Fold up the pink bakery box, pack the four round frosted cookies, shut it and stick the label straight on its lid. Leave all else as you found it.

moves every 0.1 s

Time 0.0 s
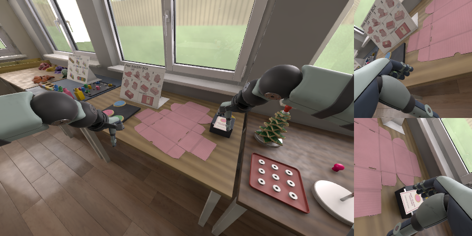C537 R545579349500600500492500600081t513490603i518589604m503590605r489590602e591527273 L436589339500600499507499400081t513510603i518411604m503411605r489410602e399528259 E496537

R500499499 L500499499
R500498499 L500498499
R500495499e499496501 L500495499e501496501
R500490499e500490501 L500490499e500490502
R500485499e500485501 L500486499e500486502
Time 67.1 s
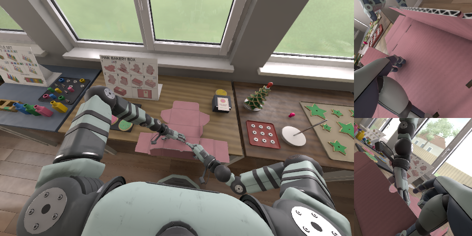C558 R514664298452580537461443573056t500491601i512583605m505537563r492534555e604610268 L491686323501600501401501512081t514531589i518390590m504387590r490389588e432577318 E507558

R494499473t505498501i501506499
R498500491t508500502 Lt499499501m500511507
Rt511501502 Lm501512507
Rt509501502 Lt499499501
Lm500512507
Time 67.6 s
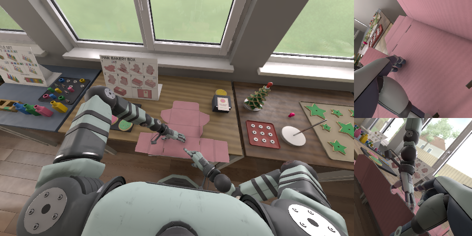C558 R513664291452580537461443572061t510489603i513588604m505537563r492534555e603614265 L491686322501600501401501512081t514531589i518390590m504388590r490389588e432577318 E507558

Lt498499501m500513507
R501500499501499500500 Li500499499
R507499497502493499500e511487498
R514499494503487497500
R518499492503483496500 Lm501514508
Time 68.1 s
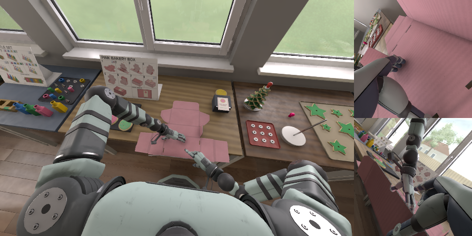C558 R516664289450579534453442566061t513490603i513588604m505537563r492534555e607608265 L492686322501600501401501512081t513531589i518390589m503388590r490389588e432577318 E507558

R519499491504482496500
R519499492504483496500
R518498492503483495500 Lt498498501
R518498492503483495500 Lm501514508
R518499492503483496500 Lm501515508
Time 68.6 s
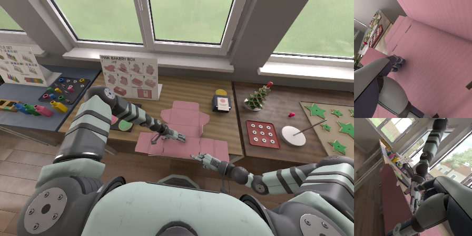C558 R525663285447581524430442543060t513490603i513588604m505537563r492534555e615591264 L491686322502600501401502512081t513531588i518390589m503388590r490389588e432577318 E507558

R516500493503483494500
R514500494501485491500
R507503497498490488500
R500506500496495485500e497485511 Lm501515508
R497508501496498483500 Lt499498502
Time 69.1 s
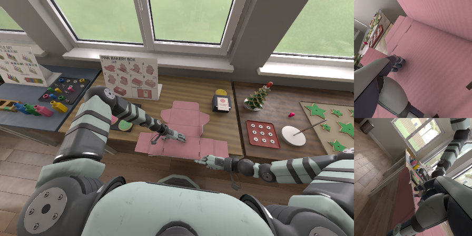C558 R531665282459590512413457525060t513490603i513588604m505537563r492534555e616579266 L491686322502600501401502512081t513531588i518390589m503388590r490389588e432577318 E507558

R495508502495500482500
R494508502495500482500 Lm501516508
R495508502495499483500 Lm501516509
R498504507497494488500
R502500512499487494500 Lt499498503
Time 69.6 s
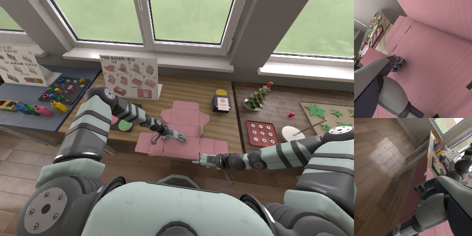C558 R530669283487599503404487523060t513490603i513588604m505537562r492534555e608573279 L492686322502600501401502512081t513532588i518390589m503388590r490389588e432577318 E507558

R505499514500484496500
R504499513499483496500 Lm501517509
R501499512499483496500
R498498510499483497500
R495498509500483497500 Lt498498502
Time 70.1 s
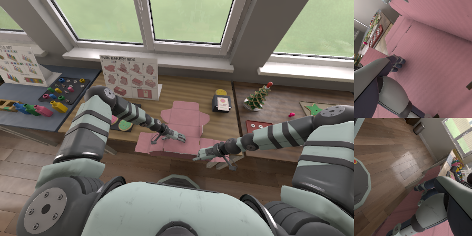C558 R531668289493600499401493492061t513489603i513588604m505537563r492534555e598564289 L491686322502600501401502512081t513531589i518390589m503388590r490389588e432577318 E507558

R493498508500483497500
R487498508500483497500
R481498510501484498500t496501500 Lt498498501m501518508
R474498511502487499500
R470499510501491499500t487506502
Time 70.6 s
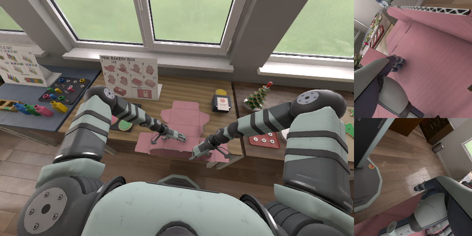C558 R524668293498600499407498464066t526484601i513588604m505537563r492534555e584561298 L492685323503600501401503512081t512531589i518390589m503390590r490389588e431577319 E507558

R468500507500498500500t485507503e481508510
R467500505501504502500t483508503e487510507 Lt500498501m501516509
R471501503501510504500t481510504e494512504
R474502501500513504500t480511504e499515502
R481502499500515504500t478510502e503514500 Lm501515510
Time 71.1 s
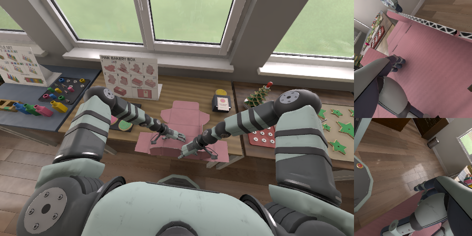C558 R510668293497600498403497475060t521490603i513588604m505537563r492534556e578565302 L492685323504600501401503512081t512531589i518390589m503390590r490389588e431578318 E507558

R487502498501516504500t479507500e508512498
R493502499501511503500t480505499 Lt501499501
R498501501501503502500t482504498
R503498505501494500500t484503498
R507496507501488499500t486503498 Lm501515508
